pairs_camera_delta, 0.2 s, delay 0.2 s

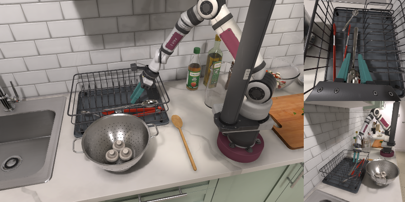R -86 -10 980, -52 71 48, -14 -63 77, 23. Camera 1600, -1 -78 -63

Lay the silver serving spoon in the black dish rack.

position x=+33 y=-48 z=-63 rotation rx=+0.5 ry=+0.2 rz=-0.2
